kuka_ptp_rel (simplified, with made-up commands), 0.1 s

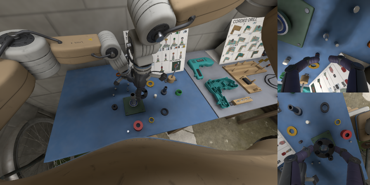R joints 119 -2 -105 102 -69 24 36, 321 -44 161, 0 -1 -100, -93 37 0, 52, tips 0 -34 146, 0 34 146. L joints 91 -3 -103 70 -61 -2 20, 461 -12 52, 19 -24 -95, 80 60 0, 21, tips 0 20 130, 0 -18 130. Torso joints 523. Base. Head -6 57. Camera 90 -7 528, 53 -6 -85, -10 -99 0

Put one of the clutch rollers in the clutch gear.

R: PTP_REL {A1 -0.16, A2 -2.09, A3 -0.50, A4 -3.00, A5 0.30, A6 0.73, A7 -0.16}
R: GRIP(37.9)
L: PTP_REL {A1 -0.33, A2 -0.46, A3 -0.85, A4 -2.64, A5 0.26, A6 1.48, A7 -1.79}
L: GRIP(21.6)
